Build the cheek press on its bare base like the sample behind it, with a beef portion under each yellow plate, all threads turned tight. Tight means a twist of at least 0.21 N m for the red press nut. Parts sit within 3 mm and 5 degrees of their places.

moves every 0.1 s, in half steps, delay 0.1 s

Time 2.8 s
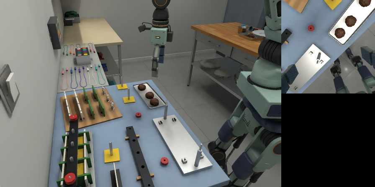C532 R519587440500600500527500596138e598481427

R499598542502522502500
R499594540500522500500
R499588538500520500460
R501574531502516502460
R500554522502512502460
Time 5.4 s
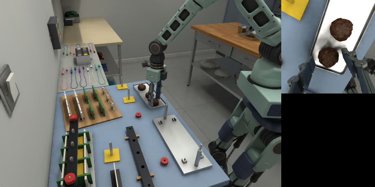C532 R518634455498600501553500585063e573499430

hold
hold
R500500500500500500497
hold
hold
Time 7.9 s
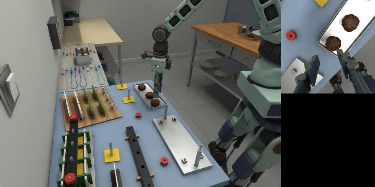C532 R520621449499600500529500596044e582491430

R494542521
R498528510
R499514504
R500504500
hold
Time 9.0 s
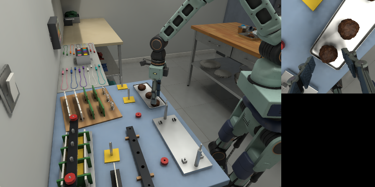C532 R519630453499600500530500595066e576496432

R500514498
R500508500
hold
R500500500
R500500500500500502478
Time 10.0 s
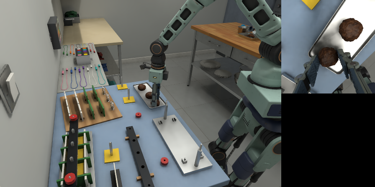C532 R519634453499600500530501595045e574498433

R500482500
R500460500
R501438496500498500500
R504422487500496500500
R510416465500488500500
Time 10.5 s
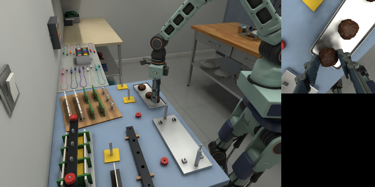C532 R519624452498600500529501596045e581492431

R518418442500478500500
R523426427500474498500
R524434419500472498500
R525448413500468498500
R529460406500464500500
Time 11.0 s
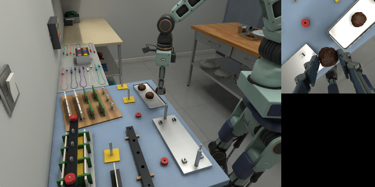C532 R524605437498600500511500599045e595482427

R529490404500464500500
R529518404498466498500
R523548415498470498500
R520572430498474500500
R514582454498482500500e463526467
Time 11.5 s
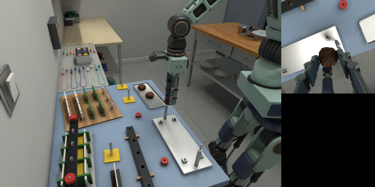C532 R532607410499600500476500597045e598482420

R509580473500490500500
R502566490
R500550498
R500530502
R500514500
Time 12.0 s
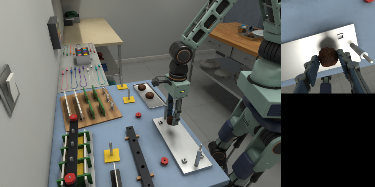C532 R534625404499600500470500595045e590488414

hold
hold
hold
R500512500
R500524500498500500500
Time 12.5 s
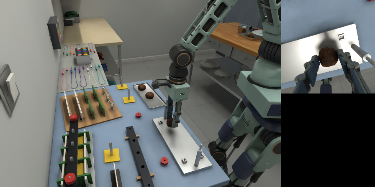C532 R534626404499600499470500595045e589488414

R500526498
R500520500
R500512500
R500506500
hold
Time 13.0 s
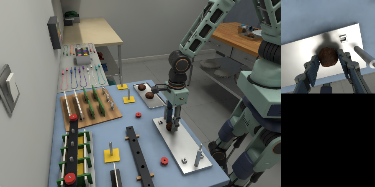C532 R534632404499600498470501595045e586491414

hold
R502502498500500500513
hold
R500502500
hold
hold
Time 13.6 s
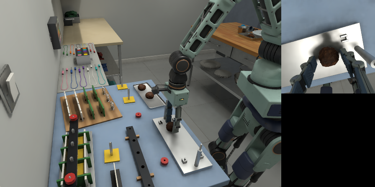C532 R534632404499600498470501595058e586491414

hold
R500480500500500500508
R500458500
R500430500
R499414504
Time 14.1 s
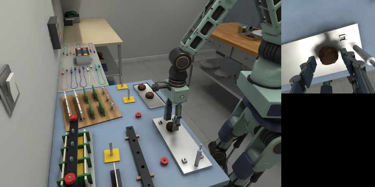C532 R534626404499600498470501595066e591487416

R495408517500504500500
R490416535500510498500
R479430561500516498500
R473450583500522500500
R471478592500524500500
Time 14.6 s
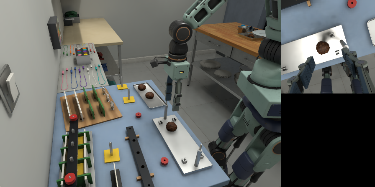C532 R532605412499600498477501597066e600480421

R469498596502524498500
R468516598502526498500
R468526598500526500500
R469534594500524500500
R470542592502524500500
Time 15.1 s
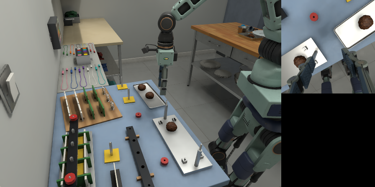C532 R524605438499600499500501600066e594483428

R472548589502524502500
R473548585502522502500
R476544579502520500500e453538522
R478540567502518500500
R485530552502514502500
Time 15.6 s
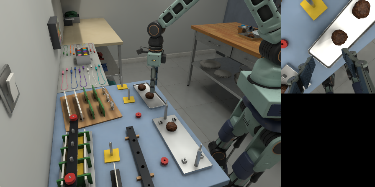C532 R516618462499600499521501598066e580493436

R489522541500510502500
R492512523500506502500
R496506510
hold
R500500502
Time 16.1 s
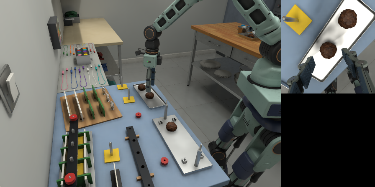C532 R513623471499600499529501596066e575498440

hold
hold
R500514498
R500528498
R498536500
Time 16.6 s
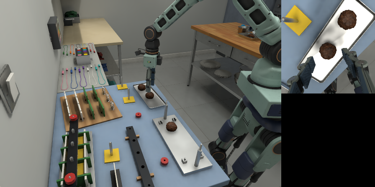C532 R513624471498600500529501596066e574498441

R498538500
R500534500
R500526500
R500516500
hold
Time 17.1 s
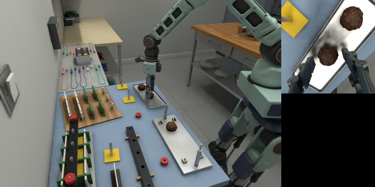C532 R513634471499600500529501596066e570503442

R500502500
R500500500500500500478
hold
hold
hold
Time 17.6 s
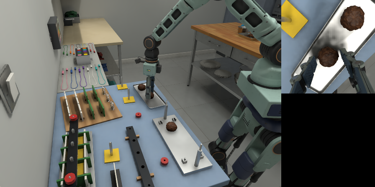C532 R513634471498600500529501596052e570503442

hold
R500500500500500500497
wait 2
R500482500500500500496
R500462498500500500509
R504440489500502500490
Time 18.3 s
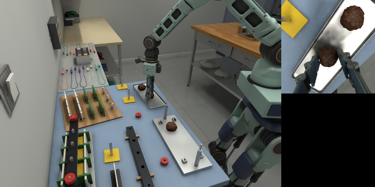C532 R513632471498600500529501596044e572501441

R508428475
R517430448500502498500
R526440421500504498500
R530448408500506498510
R531450406500506498500
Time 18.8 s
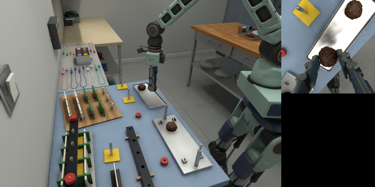C532 R516616460498600500532501595042e581492434

R530456408500506498500
R531458406500506500491
R526468421
R513484462
hold
